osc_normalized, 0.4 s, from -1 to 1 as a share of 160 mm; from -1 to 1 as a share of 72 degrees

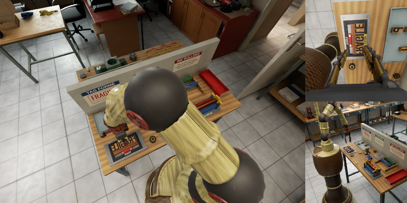R 316 340 167, -1 0 -100, 93 36 0, 57. Base. Camera 44 189 1000, 53 -5 -85, -9 -100 0

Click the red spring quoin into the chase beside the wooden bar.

[0.027, -0.001, 0.035, 0.000, 0.000, 0.000, -0.13, 0.000, 0.000, 0.000]
